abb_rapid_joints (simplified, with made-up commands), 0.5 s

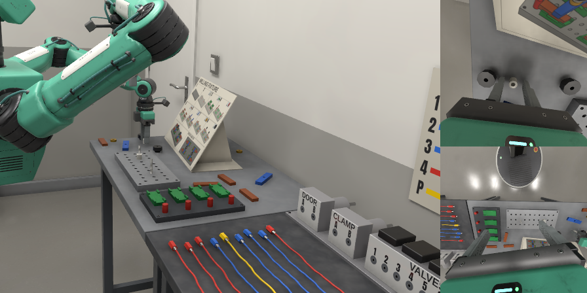R joints 137 40 -95 118 -46 96 -101, 376 -136 336, 0 0 -100, 0 100 0, 110. L joints 107 40 -120 89 104 -71 32, 650 262 19, 0 0 -100, -20 -98 0, 40. Torso joints 602. Base. Camera -182 -1364 549, 57 77 -29, 81 -58 6
T_ROB_R: MoveAbsJ [137.3,40.3,-94.6,118.4,-46.0,95.8,-101.0], v10, fine, tool0;
T_ROB_R: g_MoveTo 110.0;
T_ROB_L: MoveAbsJ [106.7,39.6,-120.3,89.1,103.9,-71.3,32.3], v10, fine, tool0;
T_ROB_L: g_MoveTo 40.4;
Set_torso [601.5];
Set_base [0.0,0.0,0.0];

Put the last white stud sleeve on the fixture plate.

T_ROB_L: MoveAbsJ [106.4,39.5,-120.2,88.9,103.8,-71.1,32.3], v10, fine, tool0;
T_ROB_L: g_MoveTo 8.4;
